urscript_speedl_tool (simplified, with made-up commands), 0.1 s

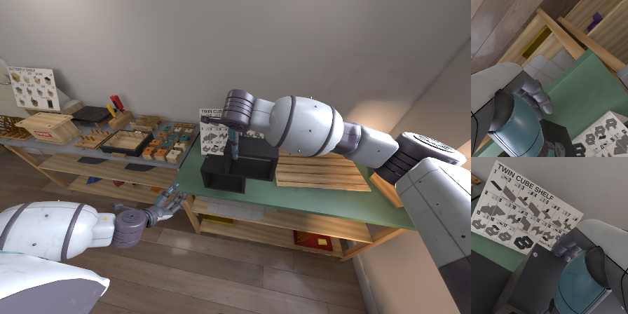R 11 426 498, 1 100 2, 19 -2 98, 104, tips 21 -3 154, 30 120 155, 6 121 155. L -259 612 397, 40 1 92, 0 -100 1, 50, tips 21 -23 153, 30 -93 154, 6 -93 154. Base. Camera 756, 0 71 71, 100 0 0

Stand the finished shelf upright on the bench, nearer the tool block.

right: speedl(in_tool([-0.217, 0.004, -0.007, -0.03, 0.01, -0.08]), a=5)
right: rq_move(65)
right: set_thumb([0.000, 0.000, 0.000])
right: set_index([0.000, 0.000, 0.000])
right: set_middle([0.000, 0.000, 0.000])
left: speedl(in_tool([0.000, 0.000, 0.000, 0.00, 0.00, 0.00]), a=5)
left: rq_move(148)
left: set_thumb([0.000, 0.000, 0.000])
left: set_index([0.000, 0.000, 0.000])
left: set_middle([0.000, 0.000, 0.000])
set_base([0.000, 0.000, 0.00])
